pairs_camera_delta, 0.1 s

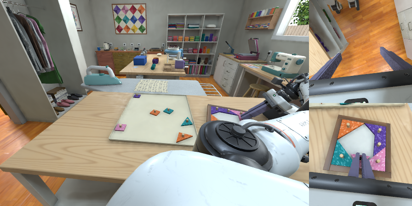R 463 72 633, -55 59 60, 37 -47 80, 8. L -459 99 -60, 0 87 50, -37 46 -80, 128. Base. Head -68 30. Camera 418, 0 -87 -50

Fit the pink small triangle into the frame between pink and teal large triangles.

R: position x=+1 y=+2 z=+1 rotation rx=+0.0 ry=+0.0 rz=-0.1 grip=+19 | L: position x=+0 y=+0 z=+0 | base forward=+0 left=+0 turn_left=+0.0
